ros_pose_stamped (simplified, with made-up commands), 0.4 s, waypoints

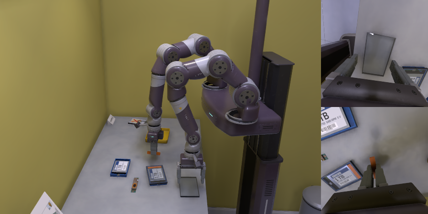R 385 -82 876, 0 0 -100, -32 -95 0, 12. L 251 157 860, 0 0 -100, 99 -15 0, 94. Base. Camera 570 1360 1736, -14 -91 -39, -99 15 1
right_pose: {position: {x: 0.3847, y: -0.0821, z: 0.8759}, orientation: {x: -0.987, y: 0.161, z: -0.001, w: 0.002}}
right_gripper: {position: 0.0122}
left_pose: {position: {x: 0.2513, y: 0.1567, z: 0.8599}, orientation: {x: -0.757, y: -0.653, z: -0.001, w: 0.002}}
left_gripper: {position: 0.0935}
base: {forward: 0.0000, left: 0.0000, turn_left: 0.000}

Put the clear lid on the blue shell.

right_pose: {position: {x: 0.4956, y: -0.0787, z: 0.8850}, orientation: {x: -0.993, y: 0.121, z: -0.002, w: -0.001}}
right_gripper: {position: 0.0093}
left_pose: {position: {x: 0.2520, y: 0.1566, z: 0.8598}, orientation: {x: -0.757, y: -0.653, z: -0.001, w: 0.003}}
left_gripper: {position: 0.0940}
base: {forward: -0.0002, left: 0.0000, turn_left: 0.001}
